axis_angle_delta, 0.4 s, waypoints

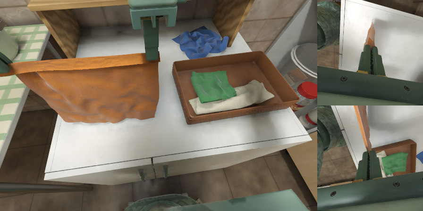R 441 -25 274, 0 0 -100, 100 0 0, 2. L 440 217 278, 0 0 -100, 100 1 0, 2. Base. Head -8 60. Camera 236 -9 441, 49 -7 -87, -14 -99 0

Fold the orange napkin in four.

right position: 3.4 0.0 -3.2; rotation: -0.20 0.52 0.83 0.1; gripper: 0.3
left position: 3.4 0.0 -3.2; gripper: 0.3
base: 0.0 0.0 0.0
